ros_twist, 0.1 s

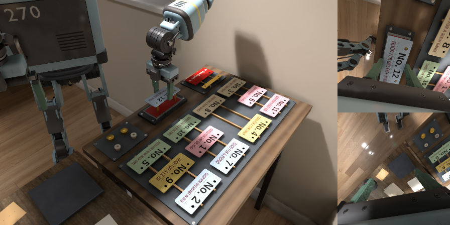R 425 -80 254, 0 0 -100, 0 100 0, 110. L 229 333 65, 0 1 -100, 86 50 0, 57. Base. Camera 976 110 627, -73 24 -64, 32 95 -2

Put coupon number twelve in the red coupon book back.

right_twist: {linear: {x: 0.000, y: 0.000, z: 0.000}, angular: {x: 0.00, y: 0.00, z: 0.00}}
right_gripper: {position: 0.110}
left_twist: {linear: {x: 0.002, y: 0.001, z: -0.032}, angular: {x: 0.00, y: 0.00, z: 0.00}}
left_gripper: {position: 0.051}
cmd_vel: {linear: {x: 0.000, y: 0.000}, angular: {z: 0.00}}
